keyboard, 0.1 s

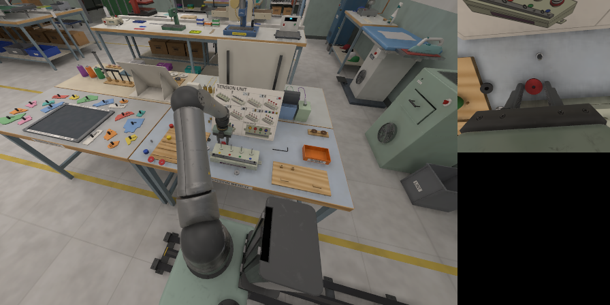R -36 723 690, 0 100 0, 97 0 -23, 44. Base. Camera 736, 0 77 64, 100 0 0

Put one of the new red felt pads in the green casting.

> x5
